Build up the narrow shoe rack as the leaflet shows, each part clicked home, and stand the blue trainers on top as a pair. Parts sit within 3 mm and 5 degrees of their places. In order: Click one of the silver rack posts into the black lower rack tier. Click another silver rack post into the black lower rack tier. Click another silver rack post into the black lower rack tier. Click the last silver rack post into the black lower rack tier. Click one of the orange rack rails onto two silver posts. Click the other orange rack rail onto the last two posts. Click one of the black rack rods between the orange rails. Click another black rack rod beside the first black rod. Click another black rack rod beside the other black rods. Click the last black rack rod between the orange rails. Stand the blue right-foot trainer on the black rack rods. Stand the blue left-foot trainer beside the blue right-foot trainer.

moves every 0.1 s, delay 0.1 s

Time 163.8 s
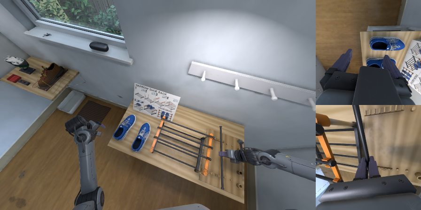C563 R617707253472596508595529487010e652570218 L401682284500600500552500585094e430650202

R483470494502483498500
R476475494502483498500
R469483496503482498500
R465490496502483497500
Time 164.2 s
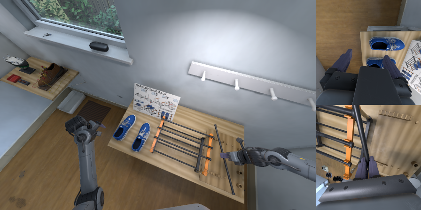C563 R608694251473596505596526515010e653565213 L401682284500600500552500585094e430650202

R463496497502483497500
R464499497502483497500
R464500497502483497500
R463501497502483497500
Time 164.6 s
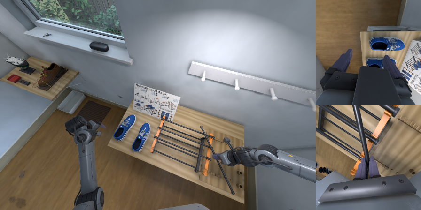C563 R590692249478598501588519544010e652571221 L401682284500600500552500585094e430650202

R463501497502483496500
R463501498502483496500e489522536
R464501498502483496500e484523540
R464500498502483495500e480525544
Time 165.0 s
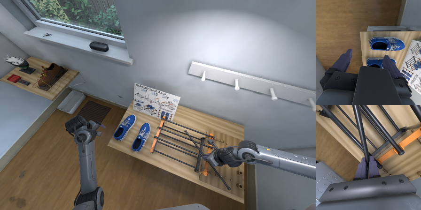C563 R576693248483599499576514563010e647581236 L401682284500600500552500585094e430650202

R464501497502483495500e472528546
R464501498502483495500e466527549
R464500498501483495500e458528549
R463501498501484494500e449528551
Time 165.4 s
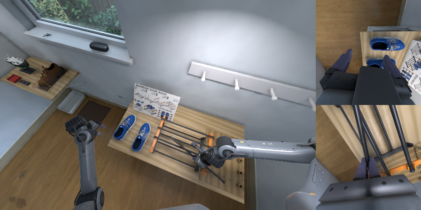C563 R560693247491600499558506582010e632594257 L401682284500600500552500585094e430650202

R462501498502485494500e440526549
R461501498501486495500e435521544
R465500498500490497500e441511534
R472500498500495498500e452503526
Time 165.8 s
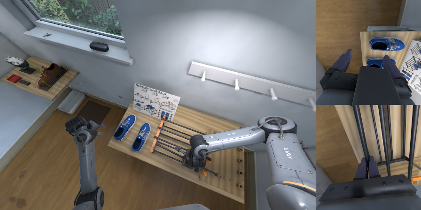C563 R543694246499600500538501592010e606602276 L401682284500600500552500585094e430650202

R485500498500498499500e472500514
Re491500504
hold
R500500500
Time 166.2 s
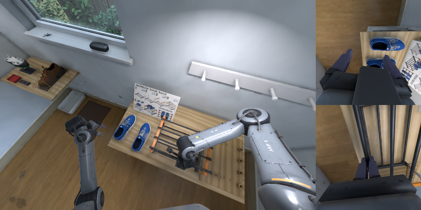C563 R538693245500600500536500593010e599602279 L401682284500600500552500585094e430650202

R499501500
R500507500
R500513500
R500514500
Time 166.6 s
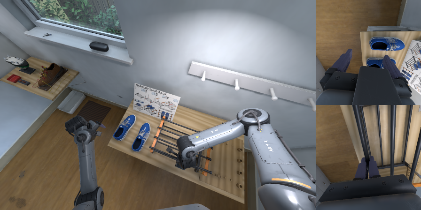C563 R537696245500600500536500593010e599603279 L401682284500600500552500585094e430650202

R500512500
R501512500
R500514500
R500512500
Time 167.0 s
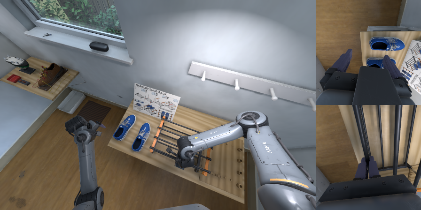C563 R537702245500600500536500593011e600606277 L401682284500600500552500585094e430650202

R500510500
hold
R501508500
R501501500
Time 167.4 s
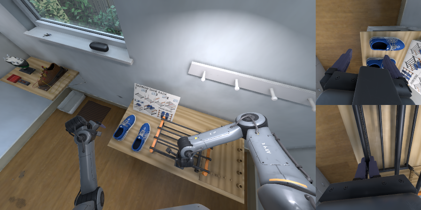C563 R537703245500600500536500593011e600607276 L401682284500600500552500585094e430650202

R501495500
R501494500
hold
hold
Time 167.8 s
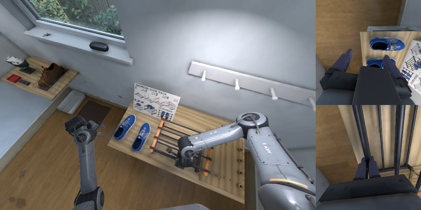C563 R537702245500600500536501593011e600606277 L401682284500600500552500585094e430650202

hold
R500498500501500500519
hold
hold
hold
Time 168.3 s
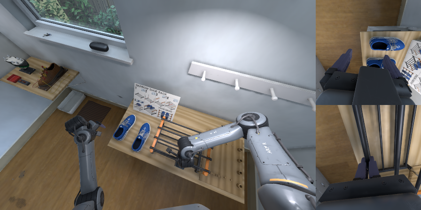C563 R537701245500600500536500593020e600606277 L401682284500600500552500585094e430650202

hold
hold
R500499499
R500490500
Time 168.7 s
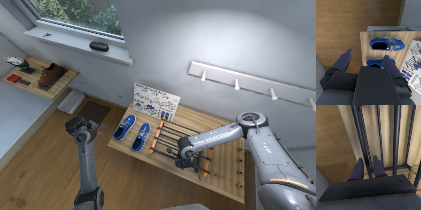C563 R537700245500600500536500593029e600606277 L401682284500600500552500585094e430650202

R500479500
R501471500e494481512
R500467500e488471519
R500469501e485468519
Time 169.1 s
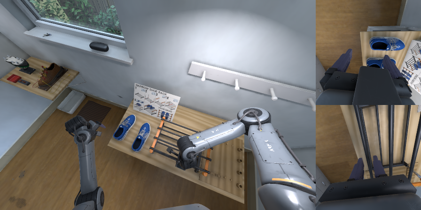C563 R537689245499600501536500593029e597598282 L401682284500600500552500585094e430650202

R500474500e486471516
R501485499e491481510
R501495500e497493503
hold
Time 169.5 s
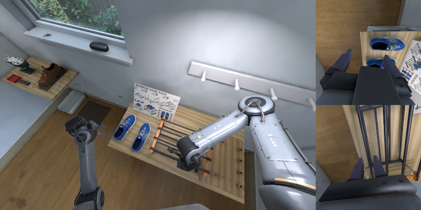C563 R538682245500600501536500593029e594589286 L401682284500600500552500585094e430650202

hold
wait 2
B500502499
B501509498
B503518497
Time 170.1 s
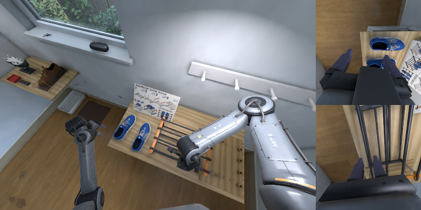C563 R537682245500600500536500593029e592589286 L401683284500600500552500585094e428650202

R497500500 B505528495
B507538492
B508546491
B509552490
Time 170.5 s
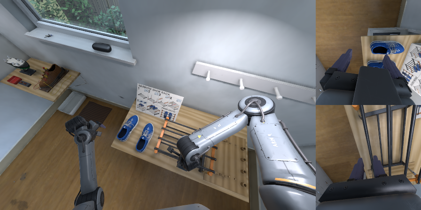C563 R531682248500600500537500593029e585590288 L395683288500600500553500585094e420650207

B510557489
B511561487
B512564487
B512565487
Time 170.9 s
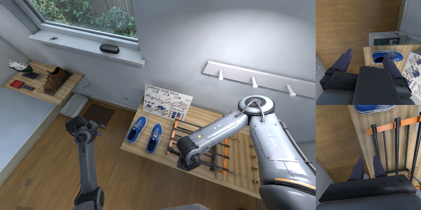C563 R533682248500600500536500593029e586590289 L397683287500600500552500585094e422650206

B511564487
B511562488
B511559489
B510553489
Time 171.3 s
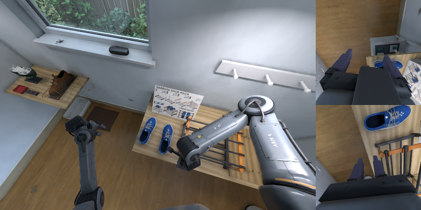C563 R520685251500600500537500593029e577593291 L385685292500600500553500584094e412653210

B508546490
B506539492
B505530494
B504521496
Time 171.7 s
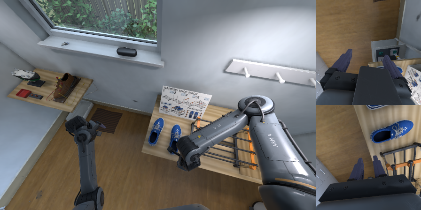C563 R529685247500600500537500593029e585592288 L393685287500600500553500585094e420653206

B502511498
hold
hold
hold
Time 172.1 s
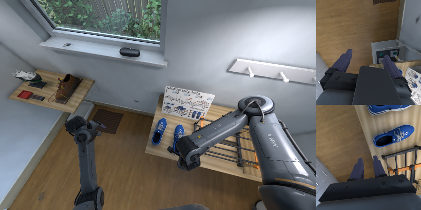C563 R531683252500600500537500593029e588590293 L395683292500600500553500585094e423651211

hold
hold
hold
R502502510500506499510
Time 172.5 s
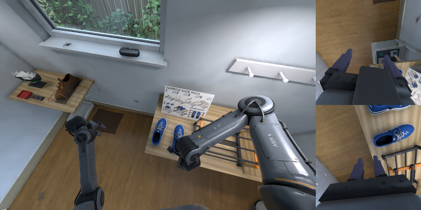C563 R531683253500600500537500593029e587590293 L395683293500600500553500585094e423651211

R503505520500513498500
R504507520499517498500
R504509515499518498500
R504511512500519497500
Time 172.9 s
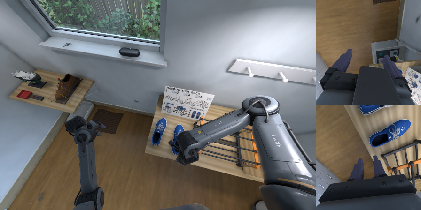C563 R532685260503600499554499584031e591590292 L395683293500600500553500585094e423651211

R504512511501519497500
R504512510501518497500
R505513509500518497500
R505514508500519498500
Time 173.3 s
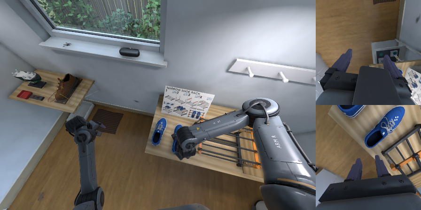C563 R534691265507600498578495562039e592593291 L395683293500600500553500585094e423651211

R505514508501519498500
R504514508502518497500
R504514507502518497500
R504514507501519497500
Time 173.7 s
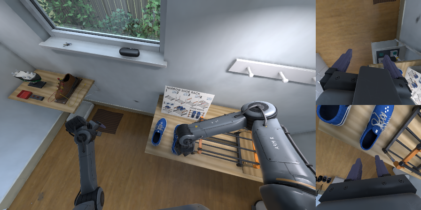C563 R536697268510599497591492541039e592596289 L395683293500600500553500585094e423651211

R505515506501518497500e496506499
R504515506502518497500
R504514506502518497500
R504515505502518496500
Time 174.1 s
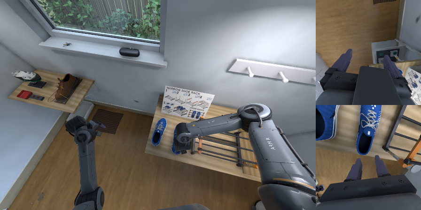C563 R538704271515599496599486509039e591600288 L395683292500600500553500585094e423651211

R504515506502518496500
R504515505502518497500
R505515505503518497500
R506518506503515497500
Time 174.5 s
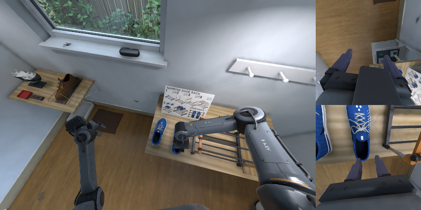C563 R540710273518598494597481484039e589604287 L395683293500600500553500585094e423651211

R505519507502512498500
R503512504
hold
R500500500500500500500
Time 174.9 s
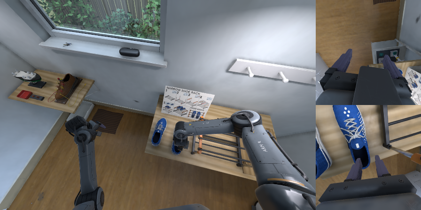C563 R542717275520598494593479470039e589607286 L395683293500600500553500585094e423651211

hold
R501503500
R504517499
R507532499
R508540498501499500500
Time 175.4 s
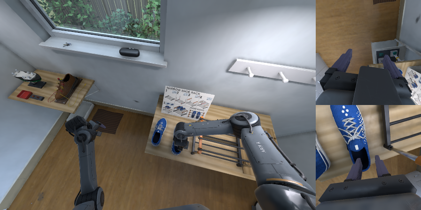C563 R544724275520598493593479470039e588611284 L395683292500600500553500585094e423651211

R508541498
R507536499e491514493
R506527499
R503515501
